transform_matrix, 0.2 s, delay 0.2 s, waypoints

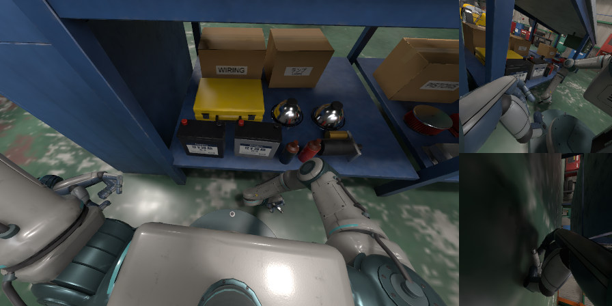R 314 -237 2, -46 -52 -72, 74 -67 0, 10, tips 17 27 104, 17 68 105, 6 36 86, -9 31 78, -18 32 70. L 184 333 444, -37 -75 -55, -89 45 -1, 8, tips 18 -29 104, 18 -67 105, 7 -36 86, -8 -32 78, -18 -32 70. Camera 116 8 880, 50 6 -86, 11 -99 0
right matrix: 0.482 0.744 -0.462 0.314 0.534 -0.668 -0.518 -0.237 -0.694 0.003 -0.720 0.002; gripper: 0.010; thumb: 0.017 0.027 0.104; index: 0.017 0.068 0.105; middle: 0.006 0.036 0.086; ring: -0.009 0.031 0.078; little: -0.018 0.032 0.070
left matrix: -0.255 -0.893 -0.371 0.184 -0.488 0.450 -0.748 0.333 0.835 -0.009 -0.550 0.444; gripper: 0.008; thumb: 0.018 -0.029 0.104; index: 0.018 -0.067 0.105; middle: 0.007 -0.036 0.086; ring: -0.008 -0.032 0.078; little: -0.018 -0.032 0.070

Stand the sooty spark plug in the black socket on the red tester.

right matrix: 0.479 0.746 -0.462 0.313 0.539 -0.665 -0.517 -0.236 -0.693 -0.001 -0.721 0.002; gripper: 0.003; thumb: 0.017 0.032 0.104; index: 0.017 0.063 0.105; little: -0.017 0.032 0.069
left matrix: -0.254 -0.893 -0.372 0.184 -0.488 0.450 -0.748 0.333 0.835 -0.008 -0.550 0.444; gripper: 0.007; index: 0.018 -0.068 0.105; ring: -0.008 -0.031 0.078; little: -0.018 -0.032 0.071
